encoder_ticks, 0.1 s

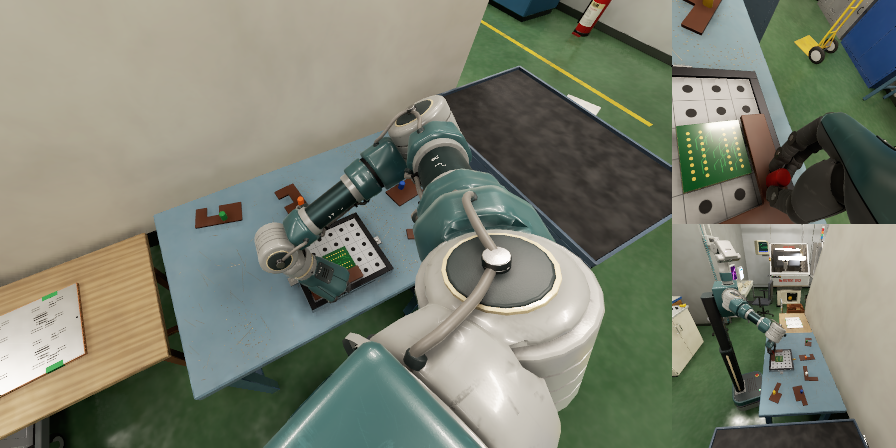R joints 62 49 -107 114 -105 92 43, 290 -214 54, 10 -4 -99, -86 -51 -6, 11, tips 15 32 125, 24 58 126, 7 57 125, -10 43 56, -22 42 51. Torso joints 878. Base. Head -44 58. Camera 103 -52 725, 38 -36 -85, -69 -72 0
2752,2604,828,3342,848,3100,2539,11,15,32,125,24,58,126,7,57,125,-10,43,56,-22,42,51,878,0,0,2048,1553,2708

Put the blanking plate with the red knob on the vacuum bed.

2748,2600,827,3338,845,3097,2539,0,17,44,121,23,51,123,6,53,124,-10,43,56,-21,42,52,878,0,0,2048,1554,2707
